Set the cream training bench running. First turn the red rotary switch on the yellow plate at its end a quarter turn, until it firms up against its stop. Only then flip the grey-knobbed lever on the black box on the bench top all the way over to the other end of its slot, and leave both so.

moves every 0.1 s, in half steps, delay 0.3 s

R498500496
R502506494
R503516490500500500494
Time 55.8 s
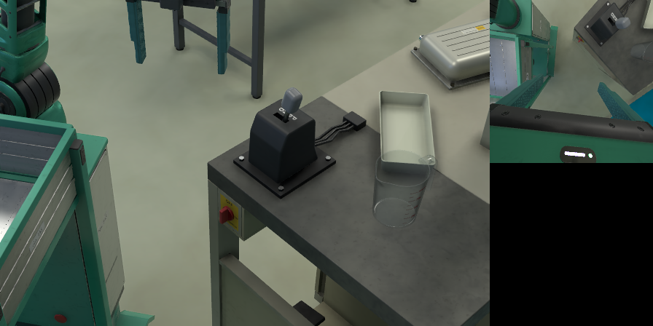C543 R480698530500600500598500478128e406656589

R506536482500500503500
R507558475499498504487
R512580469498498506500
R511592466499498504494
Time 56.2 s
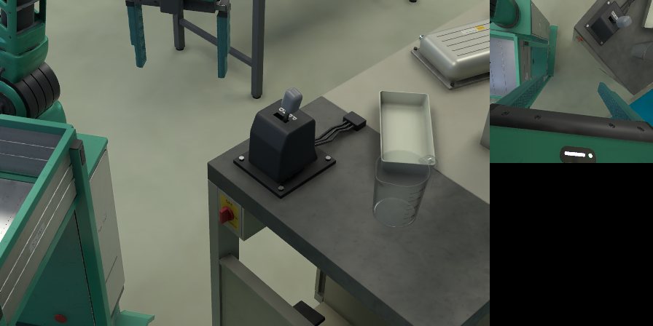C543 R480702529500600500598500478128e406657589

R512602469500498503500
R508606473502498501493
R508604481503498500500
R508608483507498498494
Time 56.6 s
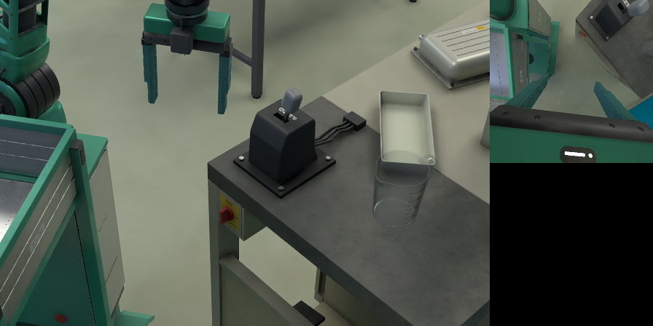C543 R482721523496600499598504480109e409657586

R509606492508498496500
R508610496511500496493
R506606505512502494500
R503606510515504491493
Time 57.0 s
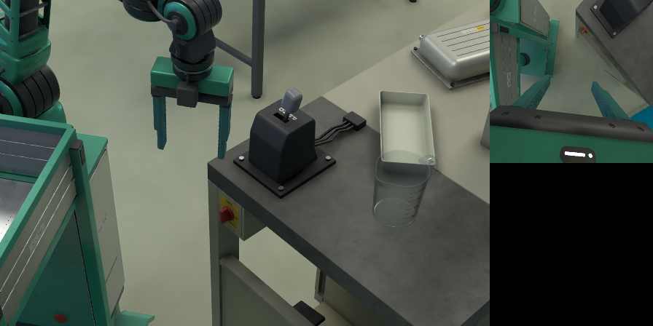C543 R483740520496600502598504481096e411658583

R502604517517504488500
R503604522518506486492
R504602528521510486500e500508470
R503600535522512484493e500512464
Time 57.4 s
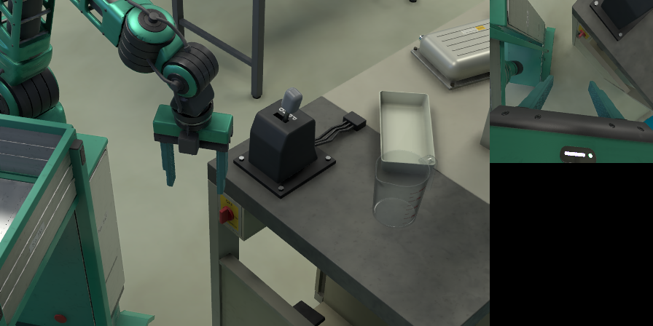C543 R484766523502599513598501479082e415661575

R502596537525514484500
R505588542525516484493
R507584543526520482500
R506570545526522482495
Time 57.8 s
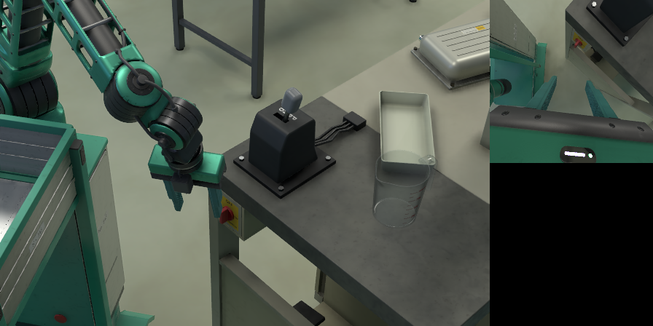C543 R485785529511596526596496473067e416664567

R505562542528524484500
R508552539527524485500
R510546536525524487500
R509542535525524487500e497528452
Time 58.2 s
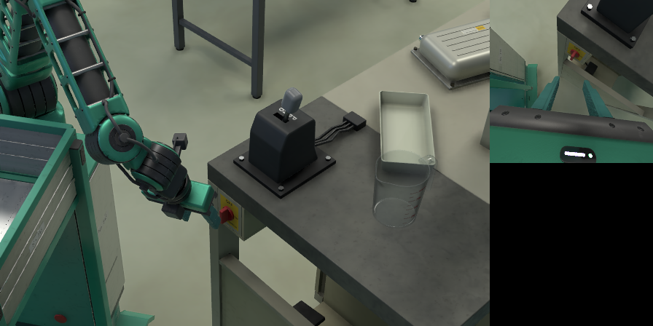C543 R486803540529586542589492455055e418670553

R510536533525526487500
R509528527524526486497
R512524524523526487500
R509520517520524490500
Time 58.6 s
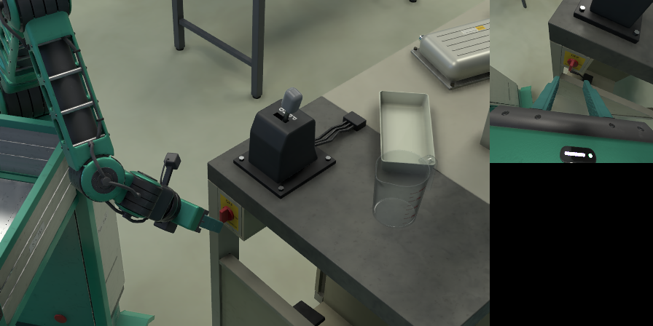C543 R488811546542576550581494441055e418675544

R506514512515518494500
R504508508511512496500
R503504502507506498500
hold
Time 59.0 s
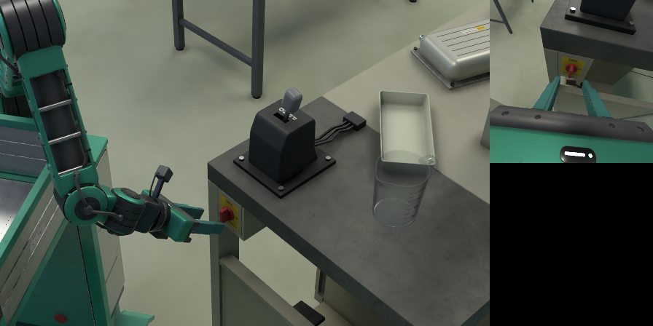C543 R490816552557564552569498427052e417682533

R500500497
hold
hold
hold
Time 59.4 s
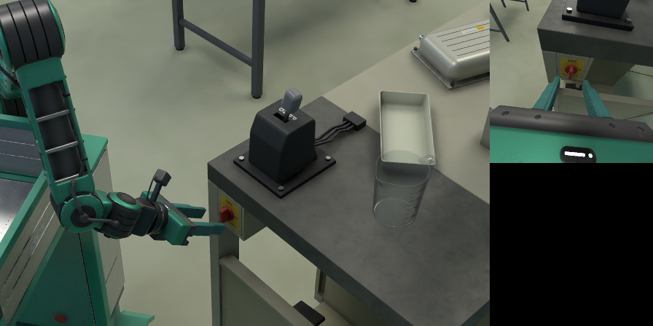C543 R490817552559561552566500425052e417685530

hold
R500498497
hold
hold
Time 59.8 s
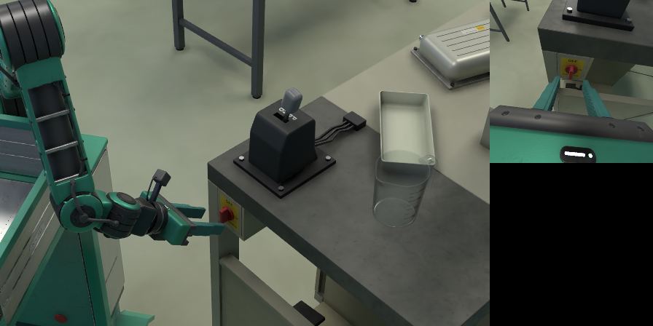C543 R490817552559561552566500425052e417685530

R500500497501500498497
R503502500502500497500
R508504503506500492500
R517508513511500486500
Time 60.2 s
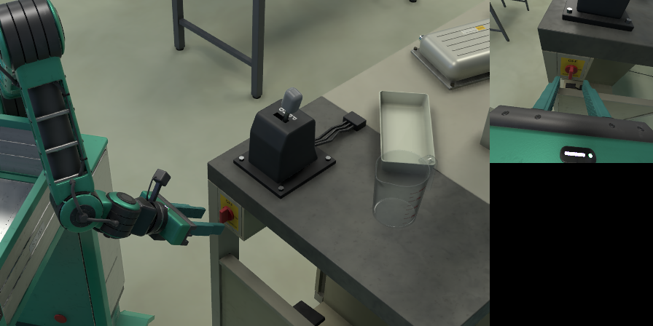C543 R490817552560561552566500425052e416685530

R522510520518500481487
R523512523521500476500
R521510519518502476500
R514506511512502484500e519550466
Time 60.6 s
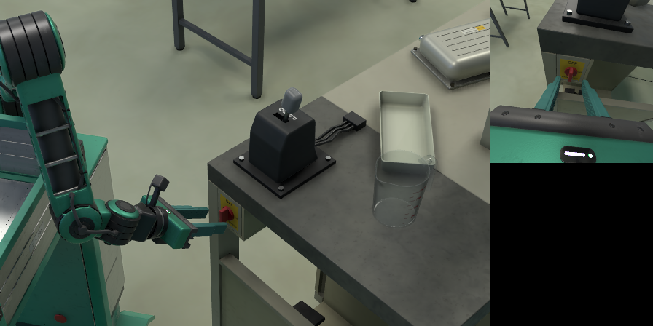C543 R492818554563554555566500425037e417690525

Re533516500
R501500498e543500516
R503500500501500498497e543500516
R506500502504500495500e536512505
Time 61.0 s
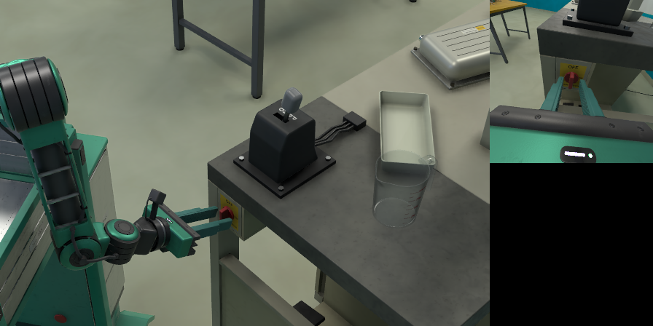C543 R496820558570539560565500424036e418704513

R505502504505500494500e528518499
hold
hold
hold
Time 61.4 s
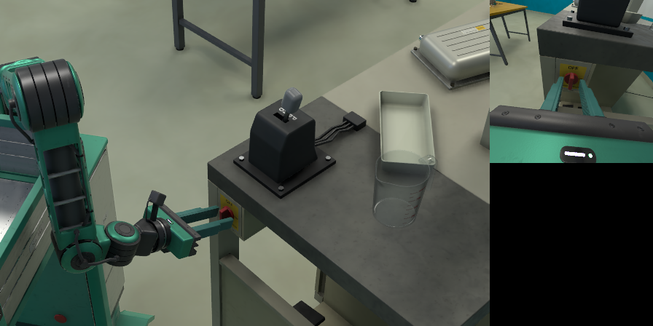C543 R496820559570536561565499424036e425707514

R501498498502500501474
hold
hold
hold
